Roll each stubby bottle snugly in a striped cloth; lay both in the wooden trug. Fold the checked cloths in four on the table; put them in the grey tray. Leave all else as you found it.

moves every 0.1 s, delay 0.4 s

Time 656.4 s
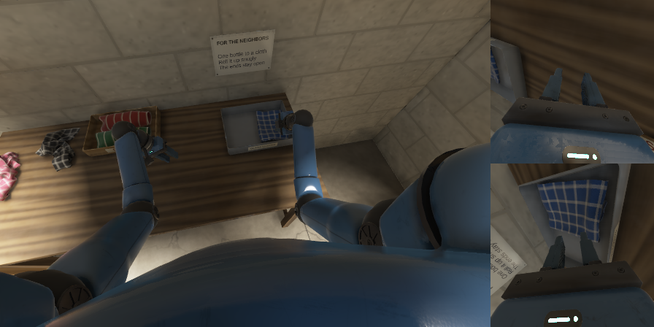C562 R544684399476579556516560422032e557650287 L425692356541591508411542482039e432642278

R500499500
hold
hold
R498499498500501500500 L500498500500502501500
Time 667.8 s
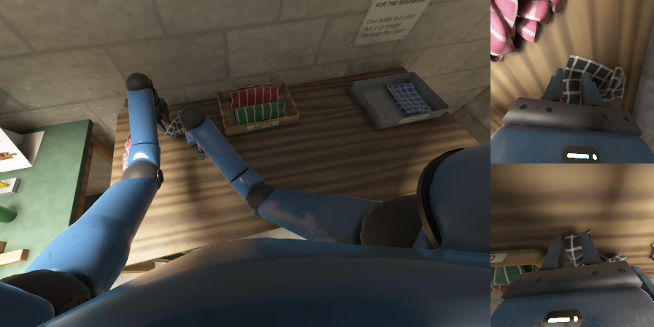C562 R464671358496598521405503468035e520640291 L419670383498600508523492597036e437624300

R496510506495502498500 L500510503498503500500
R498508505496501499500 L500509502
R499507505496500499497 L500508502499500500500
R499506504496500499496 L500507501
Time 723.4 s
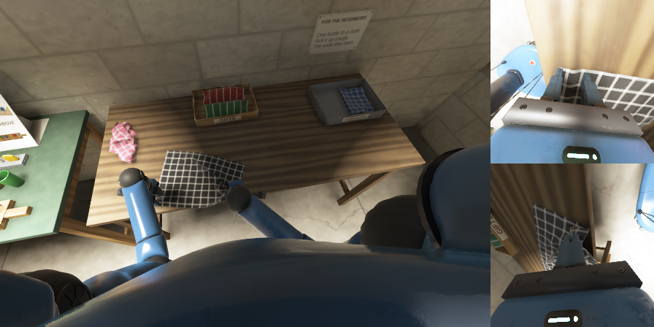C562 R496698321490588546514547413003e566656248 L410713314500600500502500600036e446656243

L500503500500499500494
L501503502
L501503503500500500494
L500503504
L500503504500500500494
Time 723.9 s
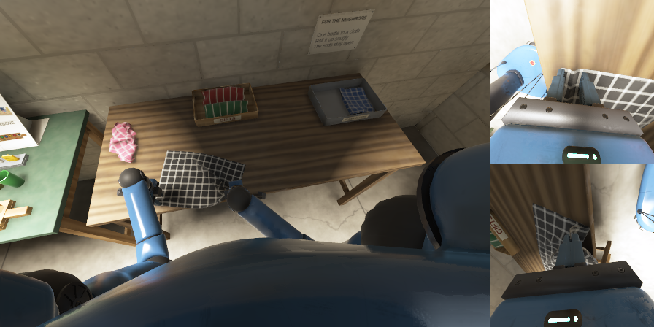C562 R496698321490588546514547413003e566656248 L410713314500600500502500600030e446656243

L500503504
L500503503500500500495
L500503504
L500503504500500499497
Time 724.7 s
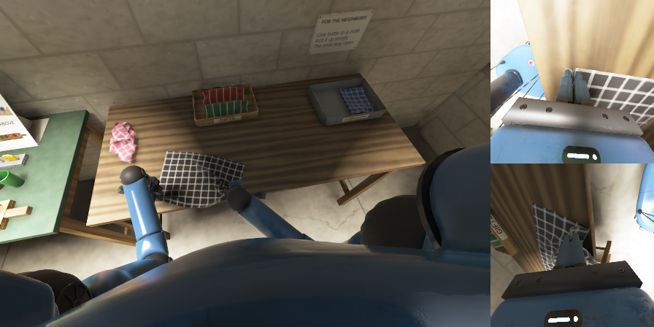C562 R496698321490588546514547413003e566656248 L410713317500600500502500600008e445656245

L501503502500500500504
hold
L500503500
hold
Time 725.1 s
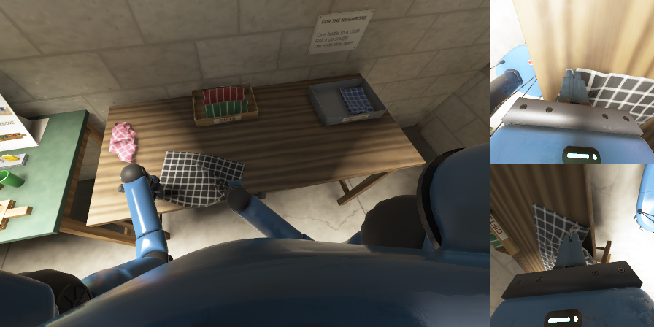C562 R496698321490588546514547413003e566656248 L410713318500600500502500600003e445655246

hold
hold
hold
hold
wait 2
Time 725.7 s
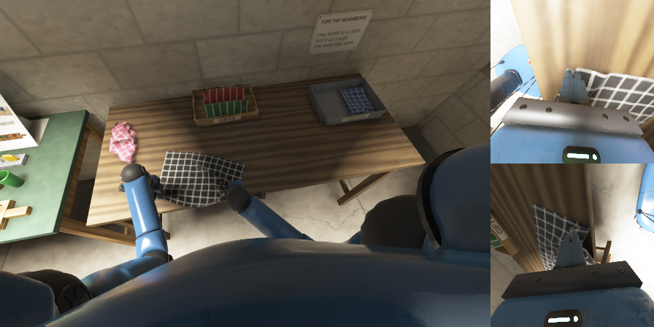C562 R496698321490588546514547413003e566656248 L410713319500600500502500600003e445655246

R501499502 L501500500501499500500
R502498503 L501497500502499500500
R503495504 L502490500504498500500
R505493505500500499500 L503484500505497501500
R506491506 L504480500507496501500
R507489508 L505478501508496501500
R508489509500499500500 L505476502508496501500
R508488509 L505476502508496501500
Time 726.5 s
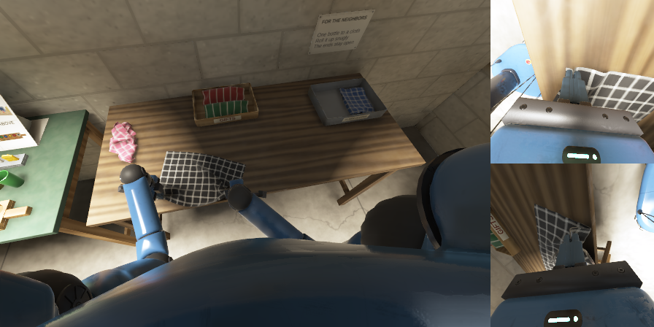C562 R497697322491588546514547413003e566656247 L411711318500600504500496600003e446656244

R509485510501500500500 L507475503508496501500
R511482511502500500500 L509474504509497501500
R512480513503499500500 L510472506509497501500
R513478514503499500500 L512472507509497500500
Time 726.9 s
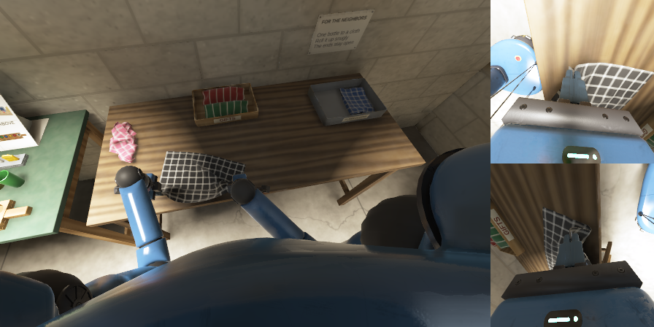C562 R500693326491588546515547413003e564656247 L413701319497599515494485599003e448656239

R514477514503500500500 L513471507509498500500
R514477514503500500500 L512471507509498500500
R514476514503500500500 L512471508509497500500
R515476514503500500500 L512471508509497501500
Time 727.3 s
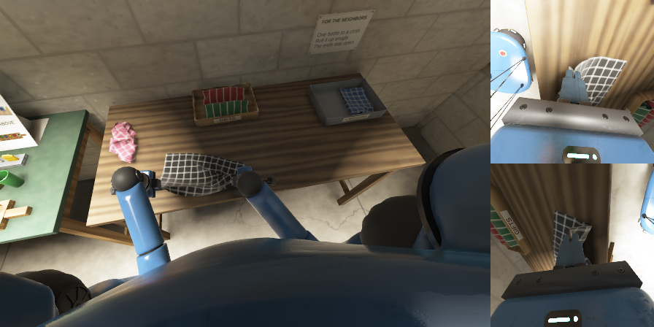C562 R504685331490587548516549414003e564656247 L416690321494596528489472595003e451657234

R515476513503500500500 L512471507508498501500
R514476513503500500500 L513471507508498500500
R514475513504500500500 L513472508508499501500
R515474512504500500500 L513473509507500501500
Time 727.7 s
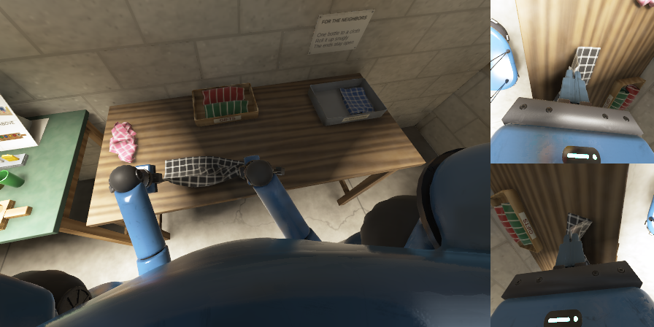C562 R511674337489585552516553417003e561656248 L422677324493591541486459590003e451657232

R515473512504500501500 L513473509506500501500
R514474512505500501500 L513474508506499501500
R514474511505500501500 L513473508507500501500
R515474511504500501500 L513473508507500501500
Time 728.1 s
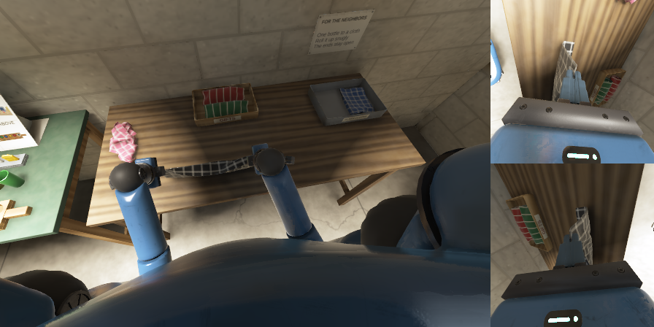C562 R517664343489582556516557420003e559657251 L428664327490585551484448584003e451657232

R514476510504500500500 L512477507505500501500
R511480508503500500500 L510480506505500501500
R507485506502500500500 L507485504
R504491504502500500500 L504491502502500500500
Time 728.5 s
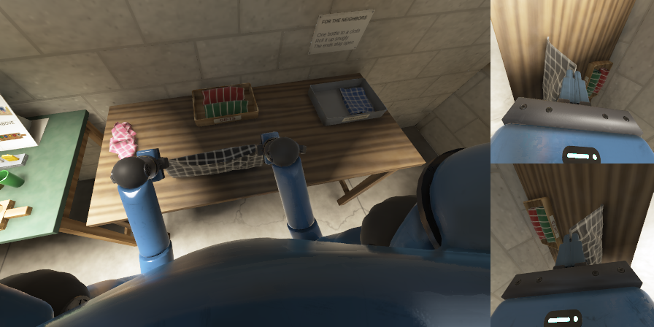C562 R524652348487578561515563424003e556657255 L434652331488580560485439578003e451656236

R502496502 L501496501
R501499500
hold
hold
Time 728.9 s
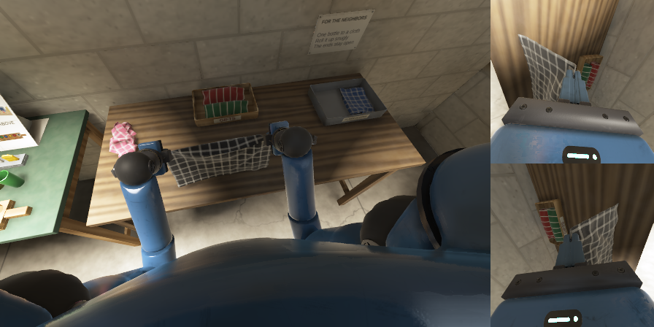C562 R528643352487575565515566426003e554656261 L438643334487575565485434574003e451656240

hold
B499498500
B498493500
B497488500
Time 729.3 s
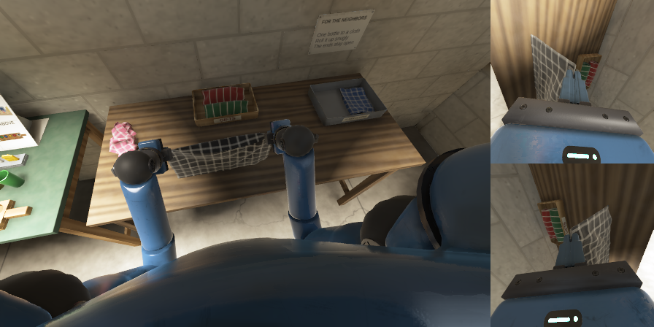C562 R529642352487574566515567427003e554656262 L438642334487574565485433573003e451656241

B496483500
B495478500
B493474500
B492470500
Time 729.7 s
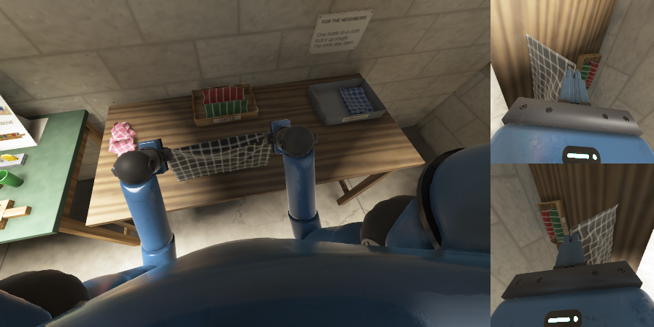C562 R530642352487574566515567427003e555656261 L439642334487575565485433573003e452656241

B491466500
B491463500
B490460499
B489456499
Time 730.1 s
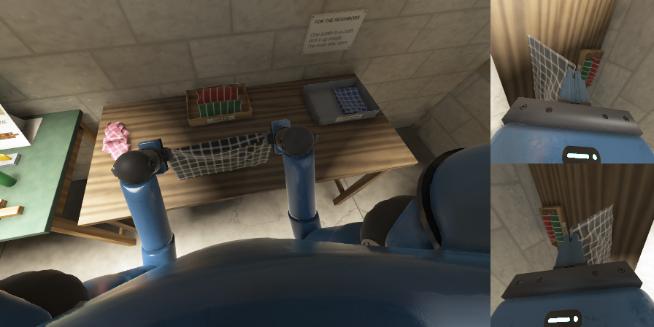C562 R529642352487574566515567427003e555656261 L438642334487575565485433573003e451656241

B488453500
B487451500
B487450500
B487449500
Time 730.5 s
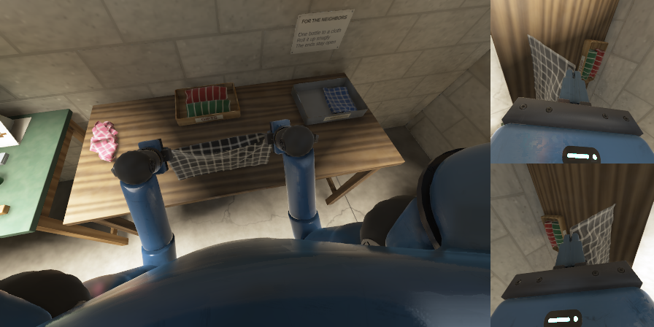C562 R529642352487574566515567427003e555656262 L439642334487575565485433573003e451656241

B487448500
B486448500
B486447499
B487447499
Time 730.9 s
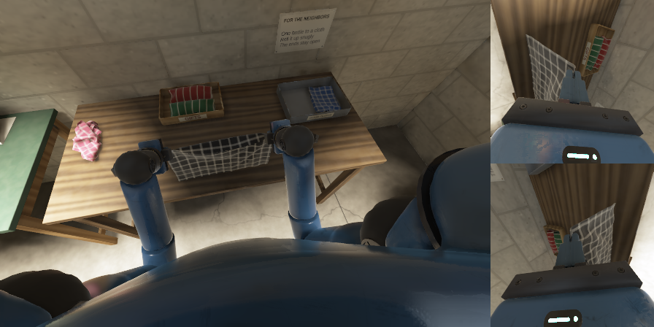C562 R529642352487574566515567427003e554656261 L438642334487575565485433573003e450656241

B487449500
B487450500
B488452500
B489454500
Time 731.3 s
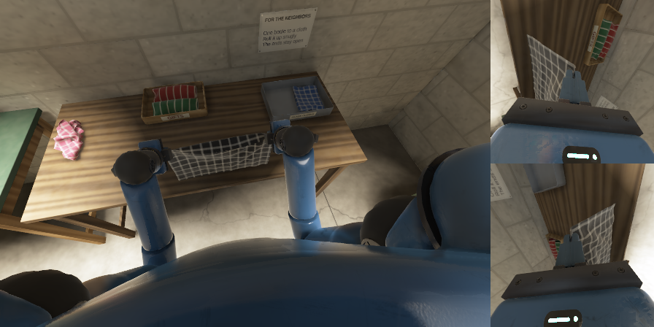C562 R529642352487574566515567427003e555656261 L438642334487575565485433573003e451656241

B489457500
B489460499
B490464500
B492467500
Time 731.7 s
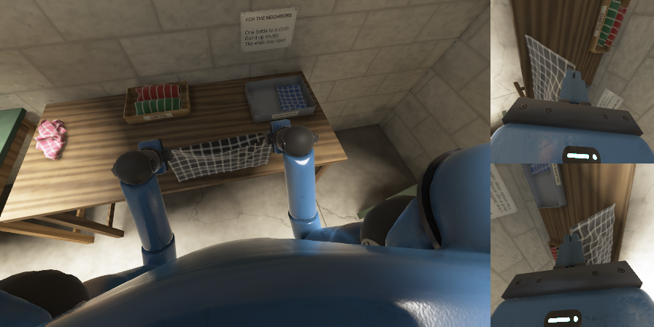C562 R529642352487574566515567427003e554656262 L438642334487574565485433573003e450656241

B493471500
B494475500
B495480500
B496484500
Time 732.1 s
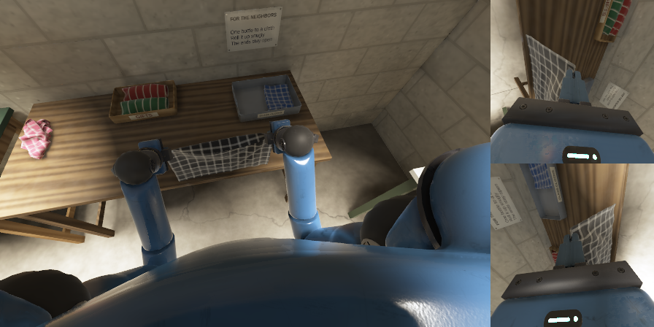C562 R529642352487574566515567427003e554656261 L438642334487575565485433573003e450656241

B497489500
B498494500
hold
hold
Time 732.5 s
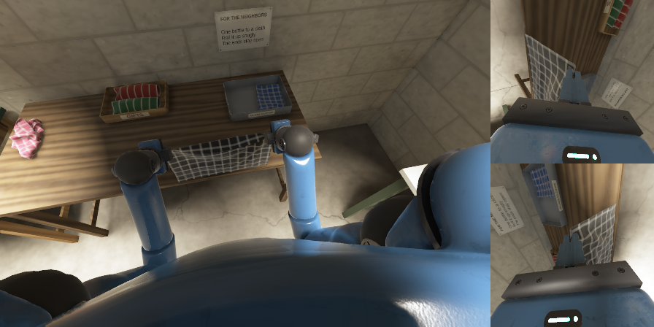C562 R529642352487574566515567427003e554656261 L438642334487575565485433573003e450656241

hold
hold
hold
hold
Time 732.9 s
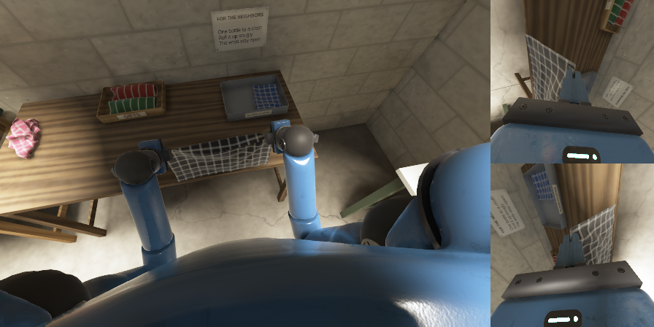C562 R529642352487574566515567427003e554656262 L438642334487574565485433573003e450656241

hold
hold
hold
R500501498499500500500 L500501498499500500500
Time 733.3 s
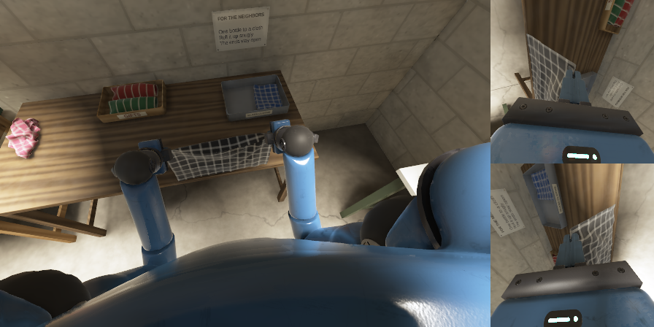C562 R529642352487574566515567427003e555656261 L438642334487575565485433573003e451656241

R501502496498500500500 L501501496498500500500
R502503493497500499500 L502503493497500499500
R503504489495500499500 L502504489496500499500
R503505487494500499500 L502506487494500499500
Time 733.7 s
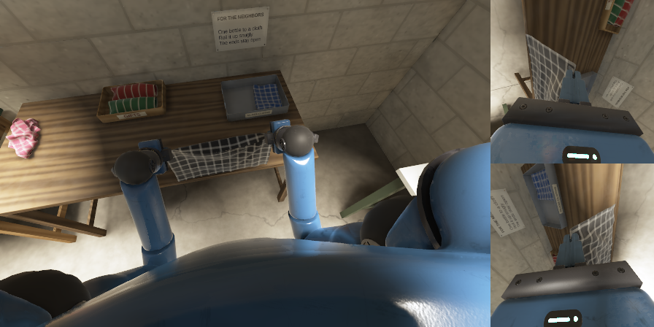C562 R529642352487574566515567427003e554656262 L438642334487575565485433573003e451656241

R503508487494500499500 L502509487494500499500
R502513489494500499500 L502513489494500499500
R502518491495501499500 L501518491495500499500
R501524495497501499500 L501524495497500499500
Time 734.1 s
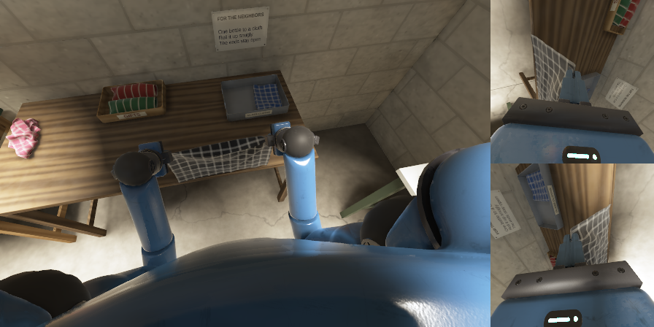C562 R530643349487578562516563424003e554656261 L439643331488578562485437576003e451656240

R500528498498500499500 L501528498498500500500
R500529500 L500529500
R500528503499500500500 L499528502499500500500
R499524508 L498526507
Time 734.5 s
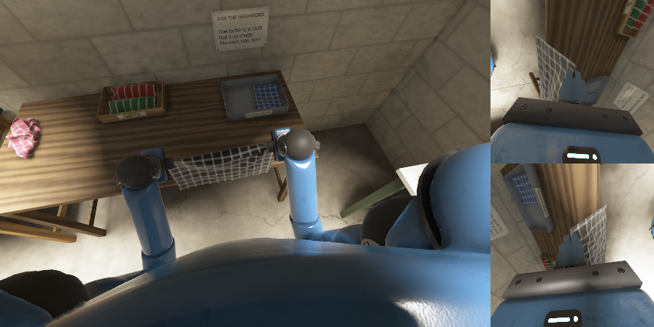C562 R531649344489583555516556419003e556656258 L440649326489583555484444581003e451656237

R498520513501500500500 L498523513501500500500
R496516518503500501500 L497519519503500500500
R495512523503500501500 L495515523503500500500
R495509525503500501500 L495513524503500501500
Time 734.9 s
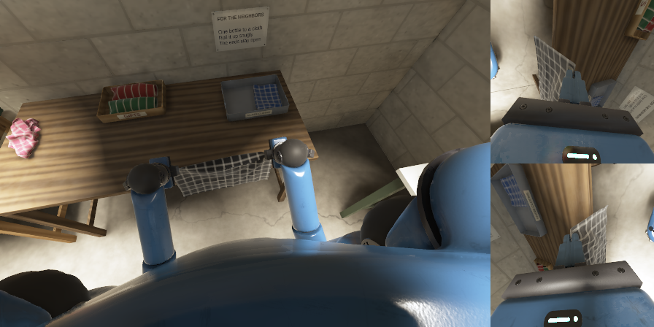C562 R531662345490584553517554417003e558657251 L440662326489584553484446583003e452657229

R495509527504500501500 L495511526504500501500
R495509528504500500500 L495509527504500501500
R495508528503500500500 L494508527504500501500
R494507529503500501500 L494508527504500501500
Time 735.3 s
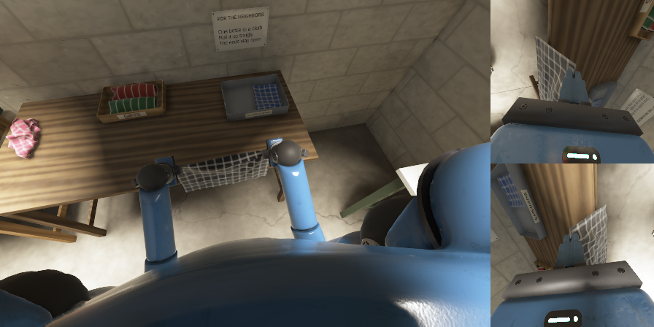C562 R529670352489583555516556419003e558657252 L438671334489583555484444581003e452657230

R494508529504500501500 L495508527503500500500
R495509527504500501500 L495508526503500500500
R495509525503500501500 L495509524503500501500
R495509524503500500500 L496509522503500501500
